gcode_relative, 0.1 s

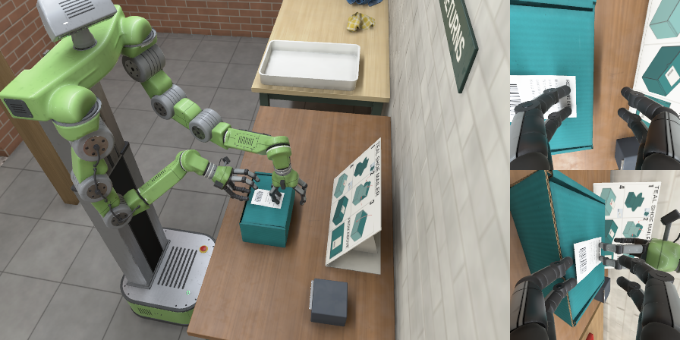R 484 4 164, 89 1 -46, 46 0 89, 66, tips 18 -40 147, 18 42 147, -18 42 147, -18 -37 147. L 633 5 142, 16 0 -99, 99 1 16, 74, tips 18 46 146, 18 -44 147, -18 -45 147, -18 45 147. Base. Camera 779 -924 1305, -19 66 -73, 97 22 -6

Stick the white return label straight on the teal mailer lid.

T1 G91 G1 X-14.4 Y-11.8 Z4.7 A0.1 B0.5 C0.0 S71.0
T1 M100 (ring) 0.0 -1.1 -0.5
T2 G91 G1 X-9.5 Y-0.4 Z4.9 A0.0 B0.0 C0.0 S73.0
